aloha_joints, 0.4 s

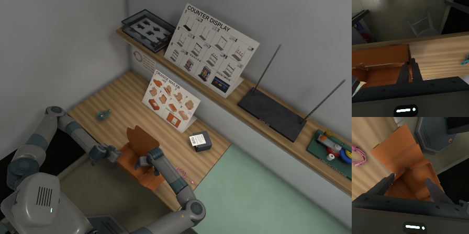R joints 74 26 -87 104 79 -77 27, 549 -10 934, -3 24 -97, -77 61 18, 110. L joints 61 46 -94 135 25 -90 94, 519 194 902, 55 3 -84, -4 100 1, 10. Torso joints 792. Base. Camera 145 -397 2308, 49 30 -82, 64 -76 11
[1.073, 0.795, -1.638, 2.363, 0.442, -1.575, 1.644, 0.08, 1.284, 0.445, -1.511, 1.818, 1.387, -1.342, 0.465, 0.86, 0.792, 0.000, 0.000, 0.000]

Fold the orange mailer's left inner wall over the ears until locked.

[1.120, 0.789, -1.604, 2.287, 0.566, -1.523, 1.584, 0.04, 1.359, 0.361, -1.644, 1.767, 1.354, -1.447, -0.100, 0.88, 0.792, 0.000, 0.000, 0.000]
